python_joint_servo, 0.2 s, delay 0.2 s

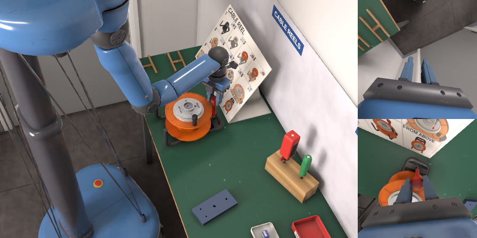R joints -1 10 88 0 -98 168, 497 -209 134, 0 0 -100, 23 -97 0, 30. L joints 33 -5 118 0 -104 -1, 371 402 207, 13 8 -99, -53 85 0, 24. Torso joints 837. Base. Camera -368 -1112 1496, 39 51 -77, 80 -61 0
right.servo_j([-0.016, 0.170, 1.542, -0.002, -1.710, 2.930])
right.gripper.move(0.030)
left.servo_j([0.569, -0.088, 2.066, 0.000, -1.823, -0.009])
left.gripper.move(0.024)
torso.move(0.837)
base.move(0.000, 0.000, 0.000)

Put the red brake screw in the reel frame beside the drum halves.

right.servo_j([-0.018, 0.169, 1.538, -0.007, -1.707, 2.932])
right.gripper.move(0.040)
